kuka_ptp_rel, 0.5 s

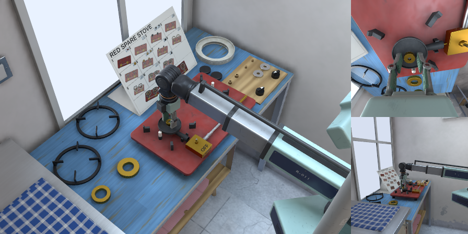R joints -46 98 128 128 0 -98 105, 539 514 100, 0 0 -100, -85 -53 0, 36. Torso joints 536. Base. Camera -433 630 1241, 65 -9 -75, -14 -99 0

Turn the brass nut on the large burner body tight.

PTP_REL {A1 0.01, A2 0.02, A3 -0.3, A4 -0.3, A5 0.03, A6 0.10, A7 -60.72}
